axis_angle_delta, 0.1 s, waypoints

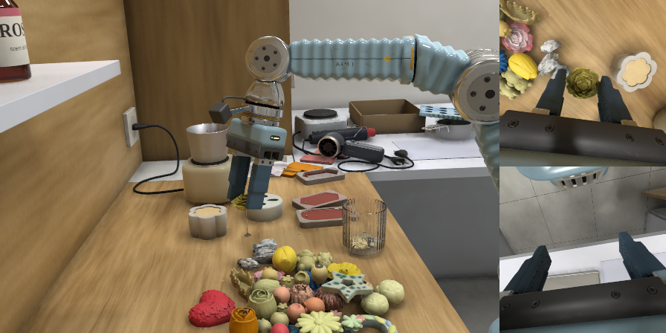R 313 11 223, 0 0 -100, 0 100 0, 94. L 71 705 89, -16 23 -96, 82 57 0, 45. Camera -688 675 384, 95 3 -30, 1 -100 -5

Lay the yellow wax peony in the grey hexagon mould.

right position: 0.0 0.0 0.0; rotation: 0.85 -0.53 -0.02 0.1
left position: 7.1 -4.9 0.0; rotation: -0.01 -0.01 -1.00 9.7; gripper: 4.2
